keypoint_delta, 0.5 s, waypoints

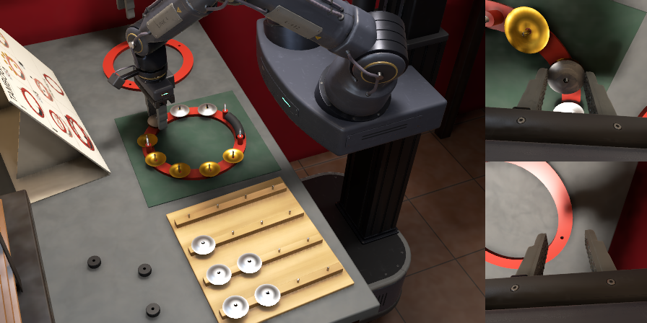R -301 855 1434, 0 100 0, -56 0 83, 44. L -193 935 1093, 0 100 0, -53 0 85, 43. Camera 1766, 0 70 71, 100 0 0

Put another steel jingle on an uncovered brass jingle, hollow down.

L500498500493501511506500489
